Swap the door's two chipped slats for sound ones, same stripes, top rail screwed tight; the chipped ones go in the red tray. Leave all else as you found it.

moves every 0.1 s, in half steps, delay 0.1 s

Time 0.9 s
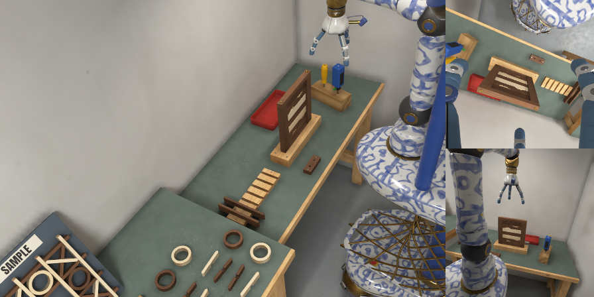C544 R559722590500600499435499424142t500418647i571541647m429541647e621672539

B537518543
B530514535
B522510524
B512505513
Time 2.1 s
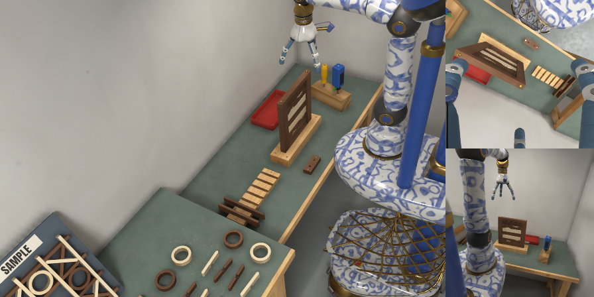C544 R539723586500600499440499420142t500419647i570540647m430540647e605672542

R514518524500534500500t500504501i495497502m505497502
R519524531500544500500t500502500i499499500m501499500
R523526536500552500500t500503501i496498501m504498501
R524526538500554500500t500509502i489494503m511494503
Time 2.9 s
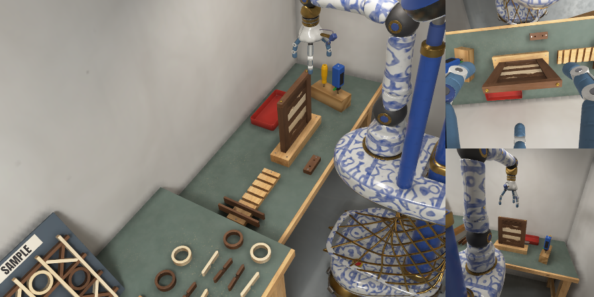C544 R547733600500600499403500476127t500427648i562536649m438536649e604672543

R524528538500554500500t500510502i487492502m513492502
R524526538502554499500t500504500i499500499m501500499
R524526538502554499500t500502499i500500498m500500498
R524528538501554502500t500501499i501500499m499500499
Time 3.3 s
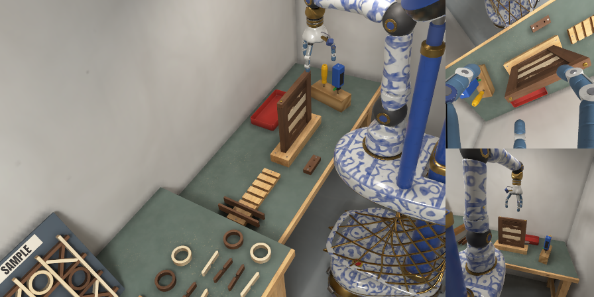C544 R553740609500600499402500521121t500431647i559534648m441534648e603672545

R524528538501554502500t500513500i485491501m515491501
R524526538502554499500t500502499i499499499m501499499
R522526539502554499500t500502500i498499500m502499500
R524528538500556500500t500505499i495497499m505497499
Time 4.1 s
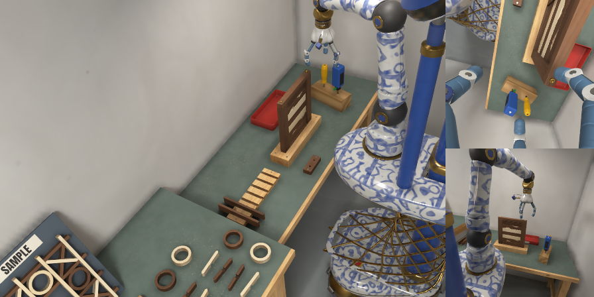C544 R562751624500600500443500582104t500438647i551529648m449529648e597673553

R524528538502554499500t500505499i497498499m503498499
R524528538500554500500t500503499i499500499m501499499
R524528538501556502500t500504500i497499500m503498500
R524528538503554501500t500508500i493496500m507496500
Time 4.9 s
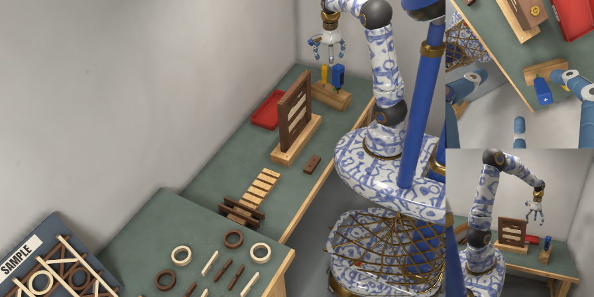C544 R571763640500600500520501598090t500445647i545526647m455526647e590676565

R523528536502554499500t500506500i491495499m509495499
R524528538502556499500t500504500i499499500m501499500
R525526540501556502500i497498500m503498500
R524526538501554502500t500502500i503501500m497502500
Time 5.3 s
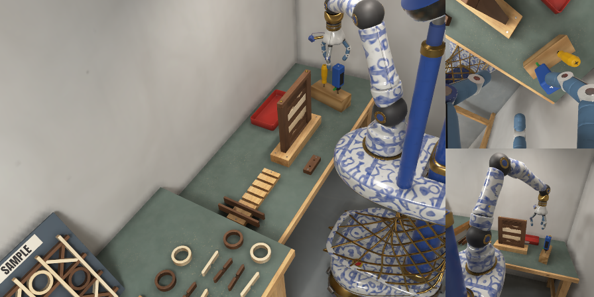C544 R576769648500600500557500582082t500449647i542524647m458524647e586680572

R524528538502554499500
R524528538502554499500t500502500i500499500m501500500
R524528538502556499500t500502500i496498500m504498500
R524528538500554500500t500506499i491495499m509494499
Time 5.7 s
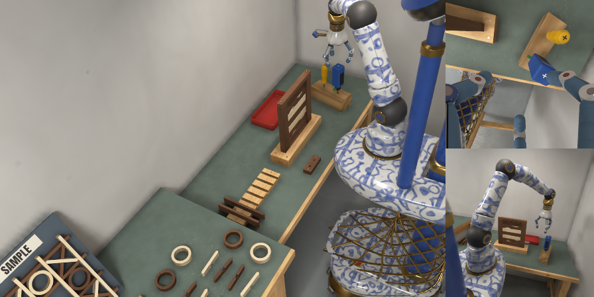C544 R581775656500600500585500553081t500451647i542524647m459524646e583684580

R521526535500550500500t500501500i499500500m501499500
R519524531502546499500t500506499i494496499m506496499
R516518524502536499500t500501500i502502500m497502500
R511512517502524499500t500501500i502501500
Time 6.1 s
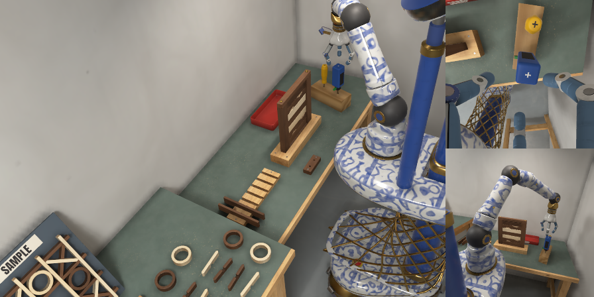C544 R585780663500600500597500523069t500456646i536521646m464521646e580689587

R506506509500512500500m497502501
hold
hold
R498516505
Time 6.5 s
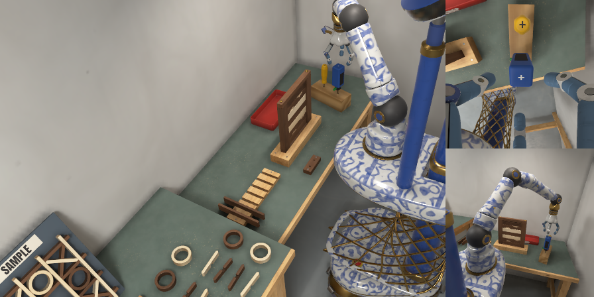C544 R586781664500600499598500518075t500455646i539523646m461523647e580690588

R496534512500502500500
R496556512t500504500i495497500m505497499
R498572505t500502500i498499500m502499500
R499584503503500501500t500503500i496498500m504498500
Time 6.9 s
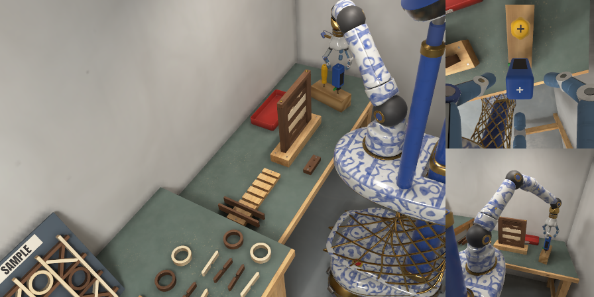C544 R585791666500600499599500517069t500457646i537521646m463521646e578695593

R498590501t500509499i489494498m511494498
R499582498t500501500i499499500m501499500
R502568499t500506499i493496499m507496499
R502548499t500499501i503501501m497502501
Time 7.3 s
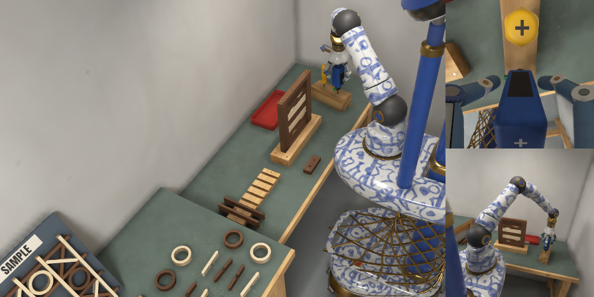C544 R585808666500600500599500517059t500461646i532518646m468518646e577701599

R500534500
R499518498i503502501
hold
hold
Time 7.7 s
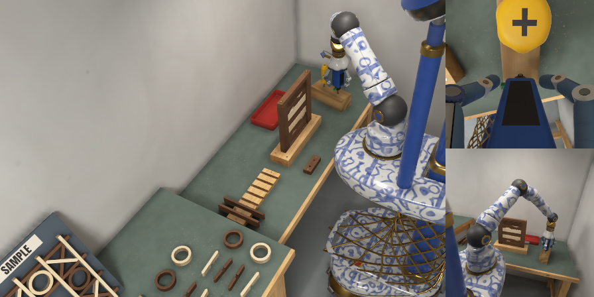C544 R585813666500600500599500517061t500461647i534519646m467520647e576703600

Rt500503500i498499500m502498500
Rt500506500i496498500m504497500
hold
Rt500506500i496498500m504498500
Rt500506500i496498500m504498500
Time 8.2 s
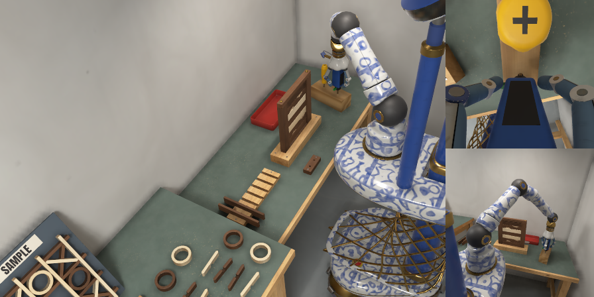C544 R585813666500600500599500517052t500467647i530517646m470517646e576703600

Rt500506500i496498500m504498500
Rt500501500i496497500m504498500
Ri500499500m504498500
Rm504498500
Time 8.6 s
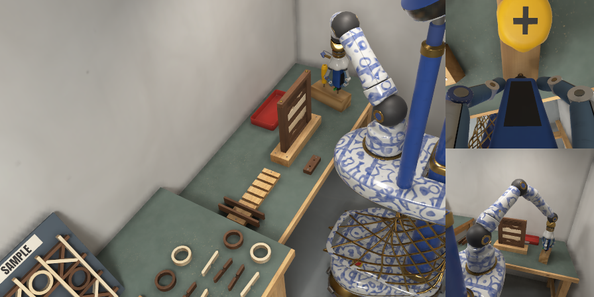C544 R585813666500600500599500517046t500469647i529517647m475514647e576703600

Rm504498500
Rm501499500
Rt500512496i486492495m511493495
Rt500522491i473485488m523487488
Rt500529486i465480480m532482479
Ri467480481
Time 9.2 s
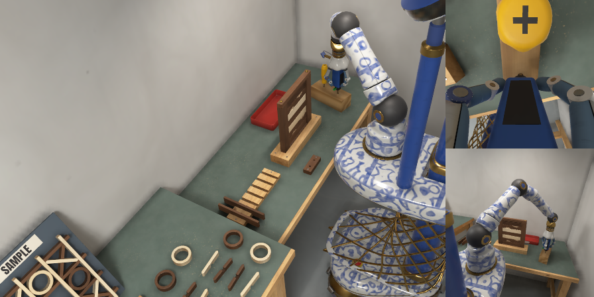C544 R585813666500600500599500517040t500472646i526517646m478513646e576703600

Rm530483481
Ri469479481
hold
Rt500526488
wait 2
R501478502
R501454502
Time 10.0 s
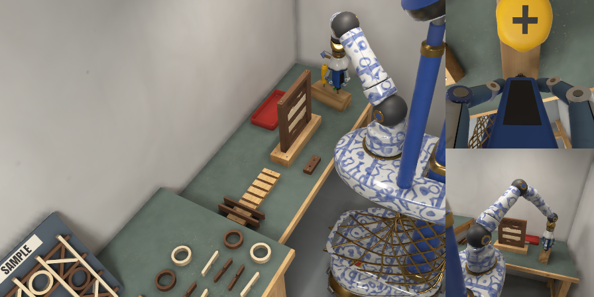C544 R585813666500600500599500517040t500472646i526516646m478512646e576703600

R498428501
R497410499
R496404495500498500500
R494408490500492500500
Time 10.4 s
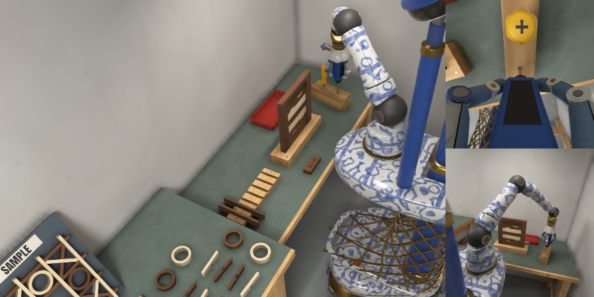C544 R585798666500600500599500517040t500472646i526516646m478512646e578695593

R484410476500484500500
R474408463500478500500
R471404454499474498500
R470402452497472499500i469478481m530484481
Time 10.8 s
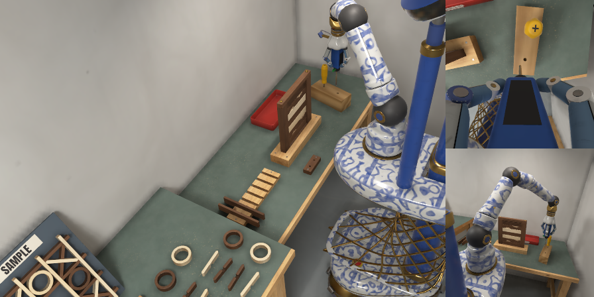C544 R581779660500600501596500529040t500472646i526516646m479512646e580686582

R468400453498470501500
R468400453498470501500
R468400453498470501500
R466400453497470499500
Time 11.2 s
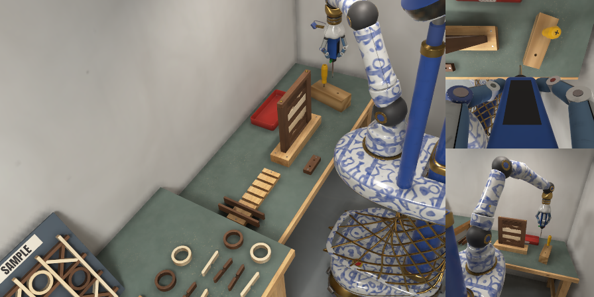C544 R575759650500600501587500548040t500472646i526516646m479512646e586679569

R463400450499470498500
R457404453500470500500
R442414457498470501500
R425428463498470501500
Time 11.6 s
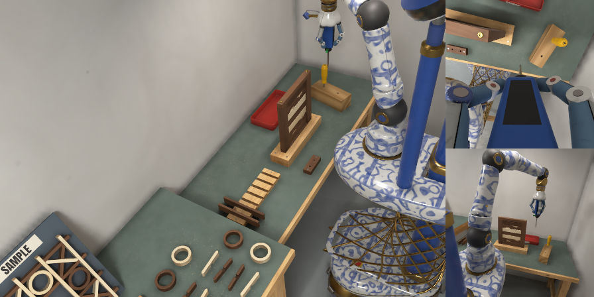C544 R565737639500600501573500568040t500472646i527516646m479512646e590675561

R414444468498472501500
R416454474498474501500
R436468481498480501500
R455478486500486500500
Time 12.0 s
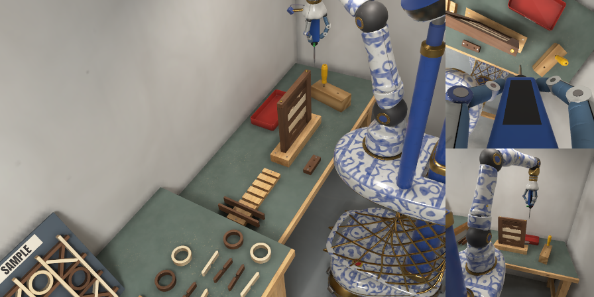C544 R550728634500600500561500580040t500472646i527516646m479512646e585676561

R477488492
hold
Ri469477481
hold
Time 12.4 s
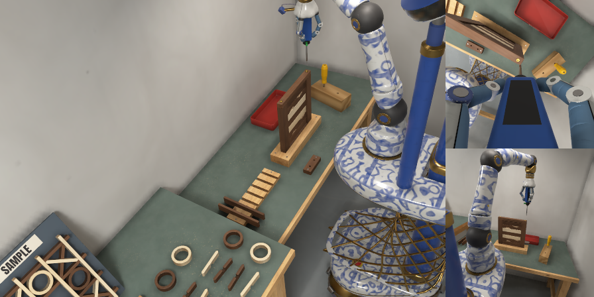C544 R546726632500600500557500582040t500472646i527516646m479512646e584677562

R499500498
R498516494
R498532490
R499538492
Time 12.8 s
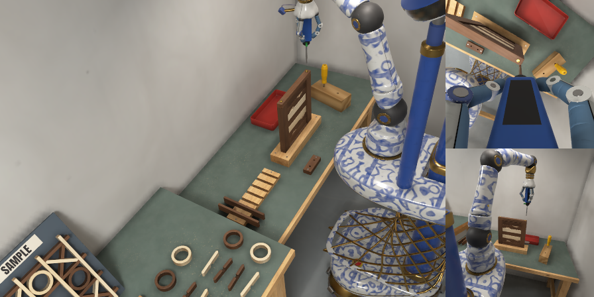C544 R546729632500600500557500582040t500472646i527516646m479512646e585676561

R500536494
R499528498
R501518497
R502508499
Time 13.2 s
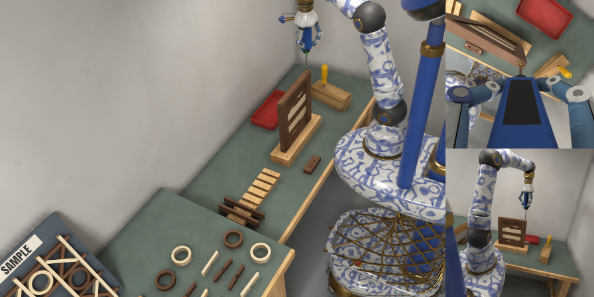C544 R546736631500600500557500582040t500472646i527516646m479513646e586676560

hold
hold
hold
R500504500
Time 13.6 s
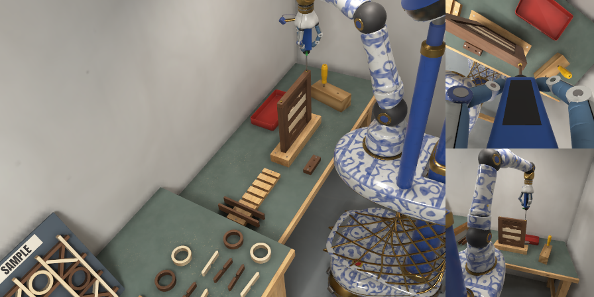C544 R546736631500600501557500582040t500472646i527516646m479512645e586676560

hold
R500506500
R500508500
R500510500
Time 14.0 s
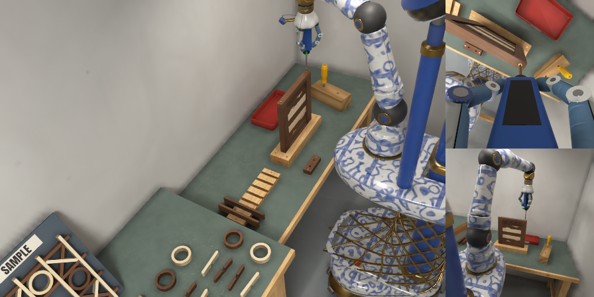C544 R546736631500600501557500582040t500472646i527516646m479513645e586676560

hold
hold
R500512500
hold
